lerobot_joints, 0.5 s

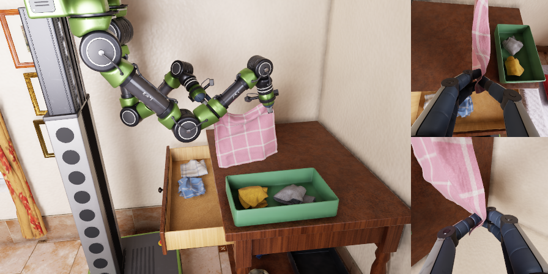R joints -9 33 94 3 -110 -68, 685 -36 1079, 33 69 -64, -3 69 73, 0, tips 0 -4 145, 12 2 147, -12 3 147. L joints -26 -2 138 30 -89 104, 466 -3 1058, 60 -13 -79, -18 -98 2, 0, tips 0 3 145, 12 -3 148, -12 -1 146. Torso joints 650. Base. Camera 249 -1213 1542, 12 89 -43, 99 -16 -5
{"right_j1.pos": -8.5, "right_j2.pos": 32.9, "right_j3.pos": 94.3, "right_j4.pos": 2.9, "right_j5.pos": -110.4, "right_j6.pos": -68.1, "right_grip.pos": 0, "right_thumb_x.pos": 0.0, "right_thumb_y.pos": -3.7, "right_thumb_z.pos": 145.0, "right_index_x.pos": 11.5, "right_index_y.pos": 2.2, "right_index_z.pos": 147.0, "right_middle_x.pos": -11.5, "right_middle_y.pos": 3.3, "right_middle_z.pos": 146.5, "left_j1.pos": -25.7, "left_j2.pos": -2.2, "left_j3.pos": 137.7, "left_j4.pos": 30.4, "left_j5.pos": -89.0, "left_j6.pos": 104.2, "left_grip.pos": 0, "left_thumb_x.pos": 0.0, "left_thumb_y.pos": 3.4, "left_thumb_z.pos": 144.7, "left_index_x.pos": 11.5, "left_index_y.pos": -2.8, "left_index_z.pos": 147.5, "left_middle_x.pos": -11.5, "left_middle_y.pos": -1.3, "left_middle_z.pos": 146.0, "t1.pos": 650.3, "forward.pos": 0.0, "left.pos": 0.0, "turn_left.pos": 0.0}

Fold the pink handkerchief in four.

{"right_j1.pos": -11.7, "right_j2.pos": 31.7, "right_j3.pos": 95.0, "right_j4.pos": -5.7, "right_j5.pos": -109.6, "right_j6.pos": -74.4, "right_grip.pos": 0, "right_thumb_x.pos": 0.0, "right_thumb_y.pos": 27.2, "right_thumb_z.pos": 123.8, "right_index_x.pos": 11.5, "right_index_y.pos": -23.3, "right_index_z.pos": 131.1, "right_middle_x.pos": -11.5, "right_middle_y.pos": -22.6, "right_middle_z.pos": 130.6, "left_j1.pos": -30.7, "left_j2.pos": 0.9, "left_j3.pos": 138.2, "left_j4.pos": 24.3, "left_j5.pos": -94.7, "left_j6.pos": 114.0, "left_grip.pos": 0, "left_thumb_x.pos": 0.0, "left_thumb_y.pos": -27.3, "left_thumb_z.pos": 123.1, "left_index_x.pos": 11.5, "left_index_y.pos": 24.3, "left_index_z.pos": 131.3, "left_middle_x.pos": -11.5, "left_middle_y.pos": 21.6, "left_middle_z.pos": 132.1, "t1.pos": 650.3, "forward.pos": 0.2, "left.pos": 0.1, "turn_left.pos": 0.0}
